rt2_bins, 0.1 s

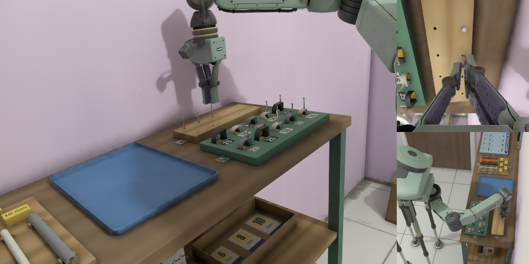R 730 -45 74, 0 0 -100, 100 1 0, 5. Base. Camera 150 525 268, 71 -62 -33, -68 -72 -13

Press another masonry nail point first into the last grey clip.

0 121 127 132 128 128 128 255 128 128 128
